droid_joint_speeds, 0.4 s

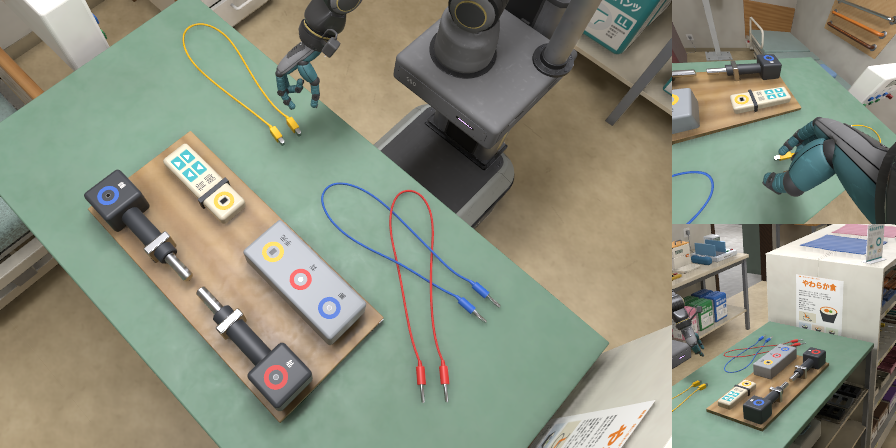R joints -106 4 -124 114 11 39 40, 477 -75 143, 18 46 -87, 59 -76 -29, 18, tips 13 18 104, 13 61 106, 5 36 62. Torso joints 481. Base. Camera 872 382 996, -29 -27 -92, -70 71 1

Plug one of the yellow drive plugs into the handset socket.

[0.26, -0.61, 0.04, 0.01, 0.64, -0.32, -1.53, 0.78, 0.000, 0.000, 0.000, 0.000, 0.000, 0.000, 0.000, 0.000, 0.000, 0.000, 0.000, 0.000, 0.000]
